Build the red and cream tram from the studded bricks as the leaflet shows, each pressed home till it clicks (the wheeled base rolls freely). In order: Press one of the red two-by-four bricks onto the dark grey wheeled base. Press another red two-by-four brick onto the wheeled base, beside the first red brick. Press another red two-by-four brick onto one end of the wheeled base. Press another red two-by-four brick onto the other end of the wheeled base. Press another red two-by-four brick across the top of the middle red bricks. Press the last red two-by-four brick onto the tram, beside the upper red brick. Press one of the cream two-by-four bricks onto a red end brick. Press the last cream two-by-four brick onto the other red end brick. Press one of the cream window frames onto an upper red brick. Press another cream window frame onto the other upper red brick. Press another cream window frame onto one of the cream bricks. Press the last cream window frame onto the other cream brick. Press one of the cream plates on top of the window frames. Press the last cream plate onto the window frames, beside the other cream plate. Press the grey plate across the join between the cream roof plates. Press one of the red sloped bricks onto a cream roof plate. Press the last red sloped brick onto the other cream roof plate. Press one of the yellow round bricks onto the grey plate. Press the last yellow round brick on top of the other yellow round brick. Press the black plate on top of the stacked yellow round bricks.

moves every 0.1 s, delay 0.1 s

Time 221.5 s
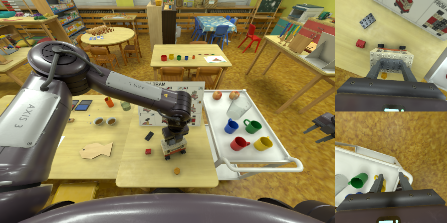C550 R676632317506600503537500407044e622549261 L504639317498600506594500535057e439536310 E499550

hold
hold
hold
hold
L499496499
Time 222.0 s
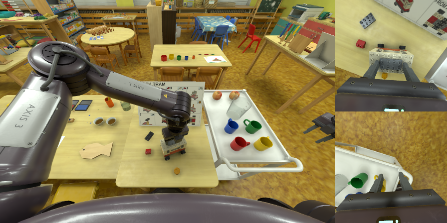C551 R676632317506600503537500407044e622549261 L504640317498600506594500534067e439536310 E499550

R498498498 L499491499
R497498498 L499486499
L499482499
L499483499
L499487499
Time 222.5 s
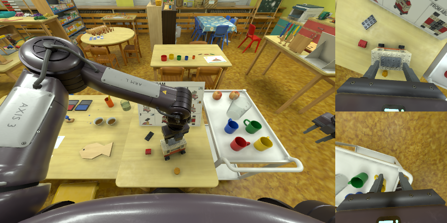C550 R675632317506600503537500407044e622549261 L504633317498600506594500534067e437532309 E499550

L499493499
L499497499
hold
hold
hold
B500500502
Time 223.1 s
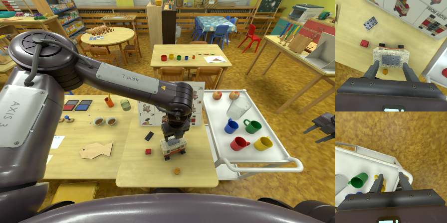C551 R675632317506600503537500407044e622549261 L504630317498600506594500534067e437531309 E499550

B500500509
B501500519
B501499529
B501499538
B502499547
